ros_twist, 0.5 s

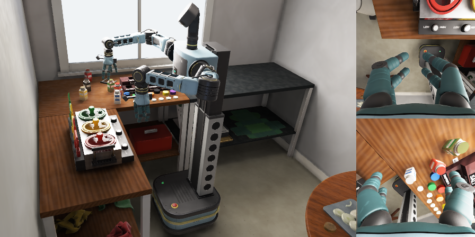R 427 -483 197, -2 1 -100, -55 -84 0, 112, tips 18 -72 127, 19 72 128, -19 72 128, -19 -72 128. L 418 279 275, 0 0 -100, -1 -100 0, 26, tips 19 21 131, 19 -21 131, -19 -21 131, -19 21 131. Base. Camera 775 1530 1013, -35 -80 -49, -93 37 6

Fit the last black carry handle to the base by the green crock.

right_twist: {linear: {x: 0.004, y: -0.122, z: -0.047}, angular: {x: 0.00, y: 0.01, z: -1.38}}
right_gripper: {position: 0.112}
right_thumb: {thumb_x: 0.000, thumb_y: 0.000, thumb_z: 0.000}
right_index: {index_x: 0.000, index_y: 0.000, index_z: 0.000}
right_middle: {middle_x: 0.000, middle_y: 0.000, middle_z: 0.000}
right_ring: {ring_x: 0.000, ring_y: 0.000, ring_z: 0.000}
left_twist: {linear: {x: 0.000, y: 0.000, z: 0.000}, angular: {x: 0.00, y: 0.00, z: 0.00}}
left_gripper: {position: 0.025}
left_thumb: {thumb_x: 0.000, thumb_y: 0.000, thumb_z: 0.000}
left_index: {index_x: 0.000, index_y: 0.000, index_z: 0.000}
left_middle: {middle_x: 0.000, middle_y: 0.000, middle_z: 0.000}
left_ring: {ring_x: 0.000, ring_y: 0.000, ring_z: 0.000}
cmd_vel: {linear: {x: 0.000, y: 0.000}, angular: {z: 0.000}}
